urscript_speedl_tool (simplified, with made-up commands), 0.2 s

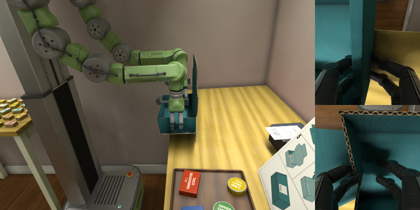R 36 495 766, -5 100 0, 6 0 100, 29, tips 19 -21 145, 18 25 144, -18 24 145, -18 -25 144. L 94 495 989, 2 98 -21, 8 21 97, 7, tips 19 12 144, 18 -11 143, -18 -11 144, -18 11 143. Base. Camera 521, -5 44 89, 99 10 0

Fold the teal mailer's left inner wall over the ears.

right: speedl(in_tool([0.000, 0.000, -0.010, 0.00, 0.00, 0.00]), a=5)
right: rq_move(186)
right: set_thumb([0.001, -0.036, 0.002])
right: set_index([0.000, 0.012, 0.007])
right: set_middle([0.000, 0.016, 0.005])
right: set_ring([0.000, -0.012, 0.007])
left: speedl(in_tool([0.000, 0.000, 0.000, 0.00, 0.00, 0.00]), a=5)
left: rq_move(245)
left: set_thumb([0.000, 0.000, 0.000])
left: set_index([0.000, 0.000, 0.000])
left: set_middle([0.000, 0.000, 0.000])
left: set_ring([0.000, 0.000, 0.000])
set_base([0.000, 0.000, 0.00])
